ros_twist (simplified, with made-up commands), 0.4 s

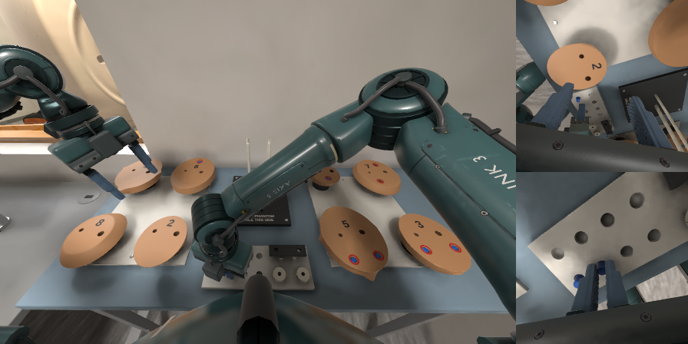R 272 69 23, 0 0 -100, -35 -94 0, 11. L 386 264 207, 0 -26 -97, 86 -49 13, 70. Base. Head 0 40. Camera 114 0 459, 76 0 -64, 0 -100 0

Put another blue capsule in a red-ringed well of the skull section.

right_twist: {linear: {x: 0.001, y: -0.001, z: 0.037}, angular: {x: 0.00, y: 0.00, z: 0.00}}
right_gripper: {position: 0.000}
left_twist: {linear: {x: 0.000, y: 0.000, z: 0.000}, angular: {x: 0.00, y: 0.00, z: 0.00}}
left_gripper: {position: 0.070}
cmd_vel: {linear: {x: 0.000, y: 0.000}, angular: {z: 0.000}}
head: {pan: 0.00, tilt: 0.00}
